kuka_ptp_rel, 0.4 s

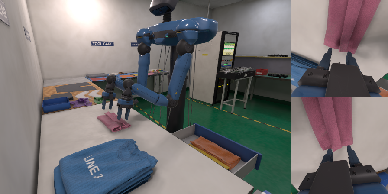R joints -1 0 122 0 -108 -90, 463 -208 858, 24 0 -97, 97 2 24, 48. L joints -29 7 114 -7 -108 -63, 460 37 860, 25 0 -97, -97 -2 -25, 48. Torso joints 637. Base. Camera 898 840 1278, -59 -75 -29, -78 62 -1

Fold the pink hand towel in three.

R: PTP_REL {A1 0.02, A2 -1.57, A3 -3.21, A4 0.02, A5 4.77, A6 0.02}
L: PTP_REL {A1 0.01, A2 -1.52, A3 -3.19, A4 0.17, A5 4.67, A6 0.62}
SET_torso({t1 25.0})
